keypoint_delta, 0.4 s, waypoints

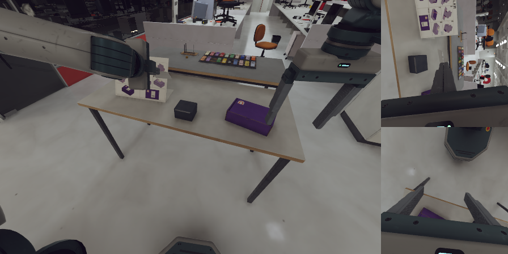R 271 246 274, 0 100 0, -99 0 13, 112. L -132 223 533, 11 47 88, 6 -88 46, 0. Base. Head 7 44. Camera 1381, 0 70 71, 100 0 0

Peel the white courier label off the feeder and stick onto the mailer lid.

R500501503501500500501500500 L500502503500504498501496503 B559503425 E501500
